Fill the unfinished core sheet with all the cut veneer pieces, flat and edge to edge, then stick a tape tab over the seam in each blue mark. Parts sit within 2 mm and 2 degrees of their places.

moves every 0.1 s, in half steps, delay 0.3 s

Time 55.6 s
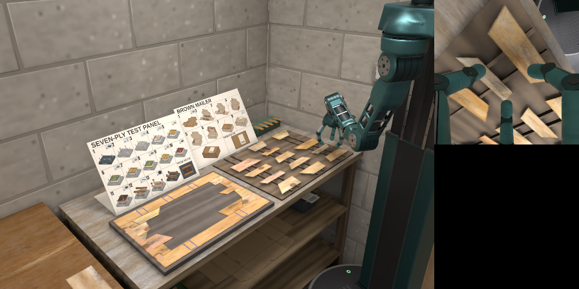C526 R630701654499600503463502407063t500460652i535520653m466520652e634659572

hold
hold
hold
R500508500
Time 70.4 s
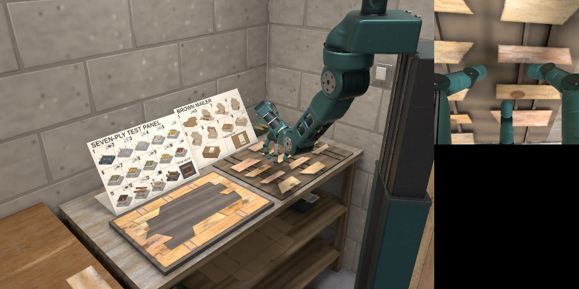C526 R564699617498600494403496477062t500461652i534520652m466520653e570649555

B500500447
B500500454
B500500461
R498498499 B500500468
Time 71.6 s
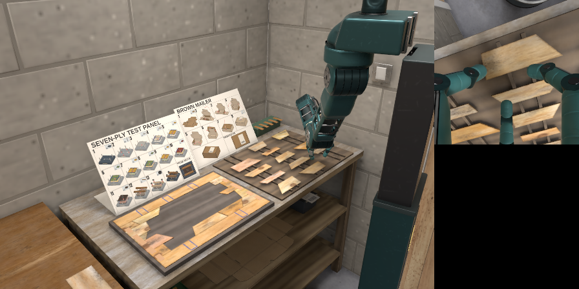C526 R602699624496600495400496509062t500461652i534520652m466520653e587649563

R487494511502482501500
R476492521504468502500
R465494529504456500500
R458496534504448500500
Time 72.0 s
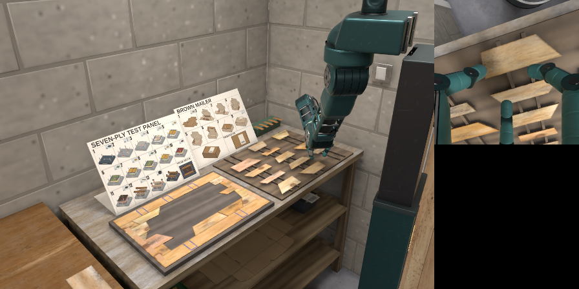C526 R601698625496600495400496503063t500461652i535520652m466520653e587649563

R454496537504442500500
R454496537504442500500
R454498537504442500500
R452500536504442500500
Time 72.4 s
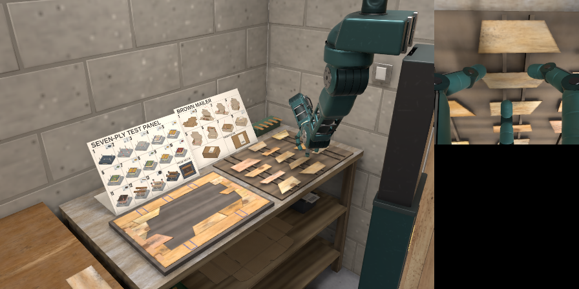C526 R592697632497600496406496466063t500460652i535520652m466520653e583648563

R452502536504442500500
R451504538504442500500
R451508538504442500500
R455518535504446500500
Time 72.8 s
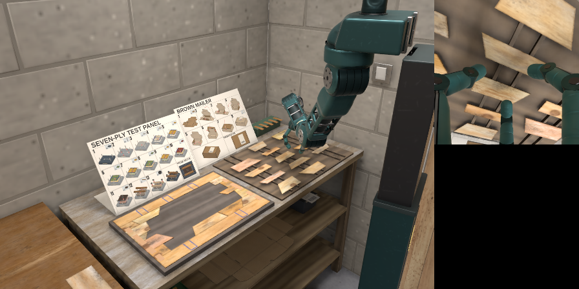C526 R582697640499600498430498429063t500460652i535520652m466520653e580647564

R461524532503452499500
R473528522502468501500
R486526511502484501500
R496518503502494501500
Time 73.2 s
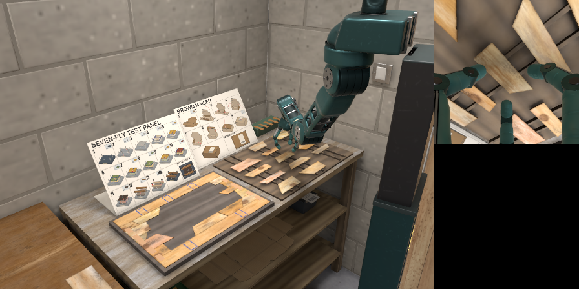C526 R573700647500600499460499408063t500460652i535520652m466520653e578646566

hold
hold
hold
R500508500
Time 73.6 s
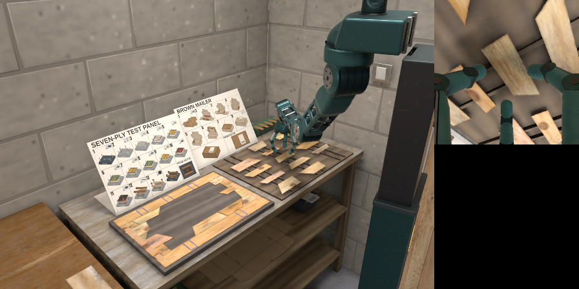C526 R570704649500600500471500404063t500460652i535520652m466520653e577644567

R500516500
R498520499
R498520499
R500520500
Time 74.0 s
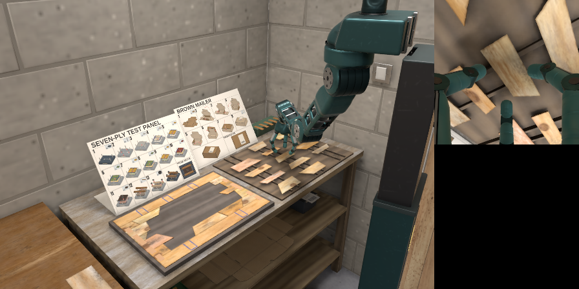C526 R570705649500600500471500404063t500460652i535520652m466520653e578644567

R500514500
R500508500
R500502500
hold
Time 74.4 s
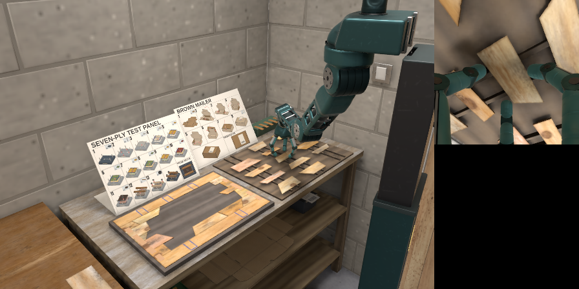C526 R570710649500600500471500404063t500460652i535520652m466520653e577644568

Rt500503500i498499500m503499500
Rt500508500i493496500m507496500
Rt500512500i490494500m510494500
Rt500512500i490494500m510494500
Rt500501499i498499499m502499499
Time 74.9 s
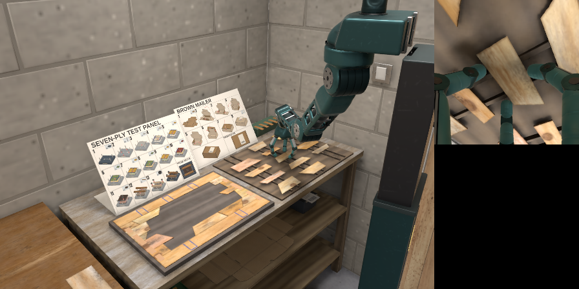C526 R570710649500600500471500404061t500462652i534520652m467519653e577644568

Rt500502498i494497497m505497497
hold
hold
hold
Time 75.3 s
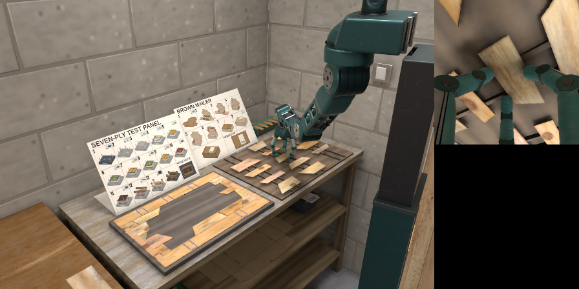C526 R570710649500600500471500404047t500471652i530517653m473516653e577644568

R500494500
R500488500
R500476500
R500466500
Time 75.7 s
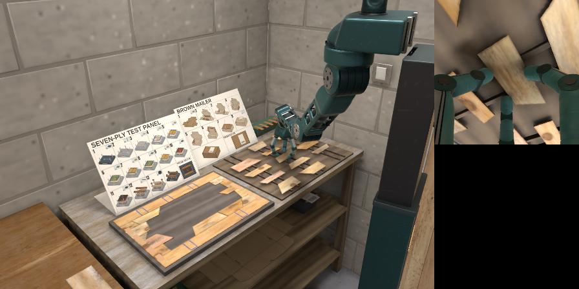C526 R570710649500600500471500404047t500471651i530518652m473515652e577644568

R500464500
R500464500
R500472500
R500480500
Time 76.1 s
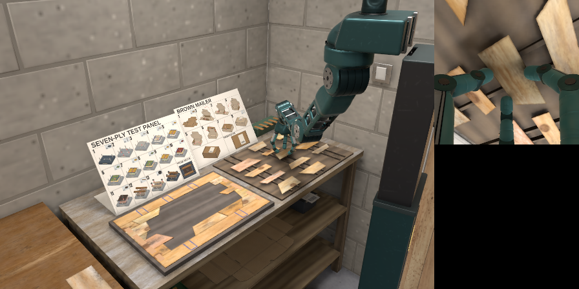C526 R570704649500600500471500404047t500471651i531518652m474515652e578644567

hold
R500496500
hold
hold
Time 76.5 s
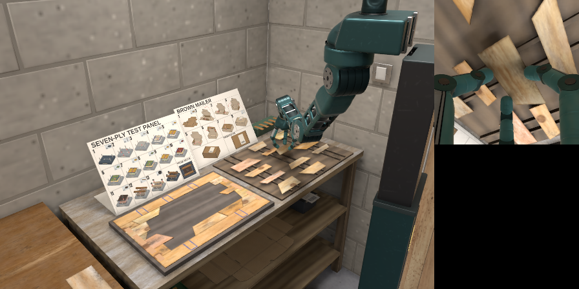C526 R570699649500600500471500404047t500471651i531518652m474515652e578644567

R488498501500508500500
R474494502502520501500
R452492502504534502500
R431494498502548501500
R415496490502556501500
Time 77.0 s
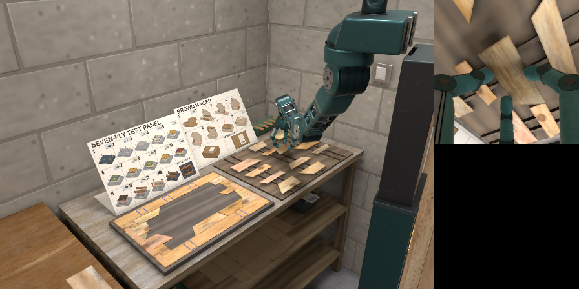C526 R569699649500600500467500406047t500471651i531518652m474515652e576643568

R405494483505560503500
R402494472506560505500
R403492466505556507500
R404492460503554508500
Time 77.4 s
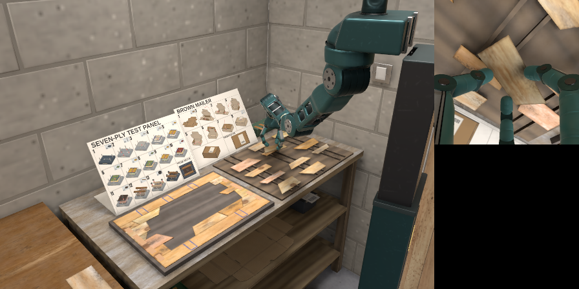C526 R556698648499600502440501420047t500471651i531518652m474515652e568639571

R402492454502552510500
R402492450503550511500
R402490445503548513500
R407488441502546514500
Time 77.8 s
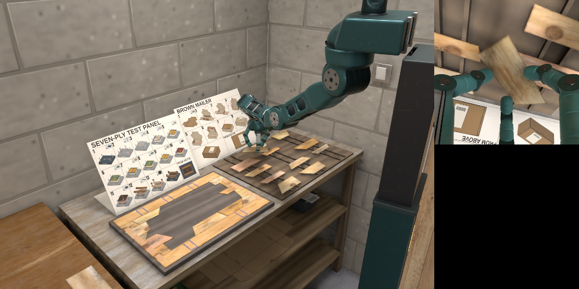C526 R535696641496600507412500453047t500471651i531518652m474515652e554631572

R409488437501544516500
R409490433499544515500
R409490431498542517500
R410490429497540519500
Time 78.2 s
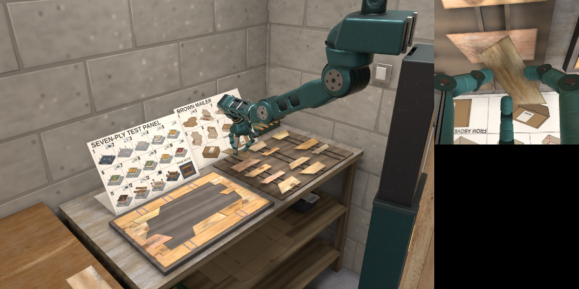C526 R511694628490599513401491491047t500471651i531518652m474515652e540623568

R413494428497538519500
R415494425494538520500
R416492423494536520500
R417492421494536521500
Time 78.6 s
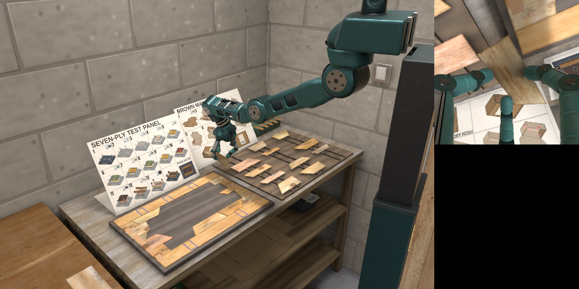C526 R492692613482597516405479522047t500471651i531518652m474515652e532621562

R419494420492536520500
R428496413488534519500
R437496405484534514500
R446500400481534511500
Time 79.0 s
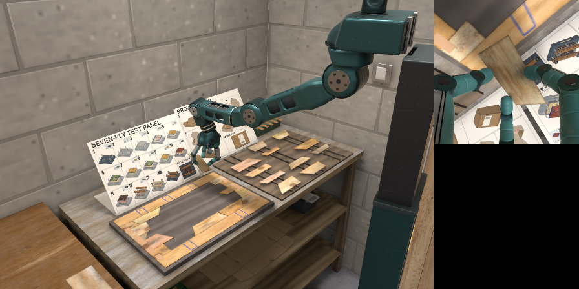C526 R475690598475595519416469545047t500471651i531518652m474515652e528622556

R451500398480534508500
R464504394479536502500
R478506390479536498500
R486508387478536495500
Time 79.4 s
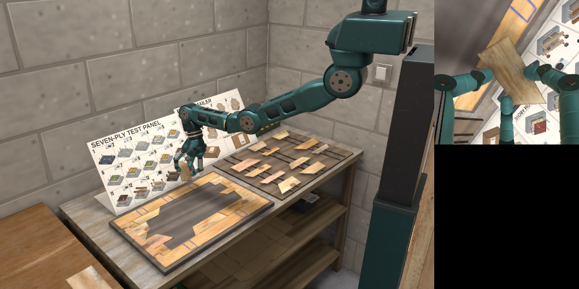C526 R461690578470594516434467568047t500471651i531518652m474515652e524624548

R488508388477538493500
R490508389480540492500
R494510389480540490500
R500514390481542488500
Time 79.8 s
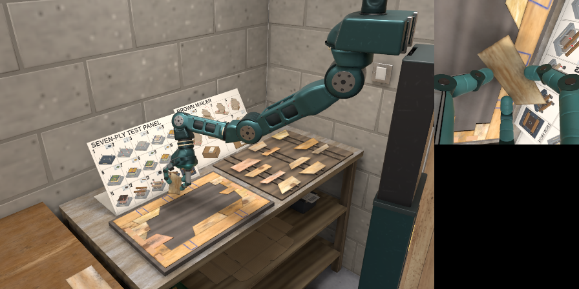C526 R455691551475597508458482589047t500471651i531518652m474515652e523630536

R502518391484544487500
R508522392485546486500
R514524397488546485500
R521528407491544482500
